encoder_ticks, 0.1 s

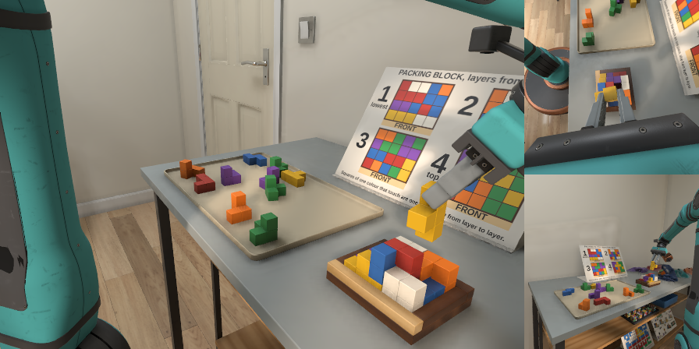R joints 61 -2 108 25 100 36, 374 -367 168, 16 57 -81, 98 -16 8, 21. Camera -19 -463 321, 68 64 -35, 68 -73 0
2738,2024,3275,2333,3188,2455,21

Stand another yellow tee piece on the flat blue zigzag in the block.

2743,2028,3281,2315,3176,2525,0
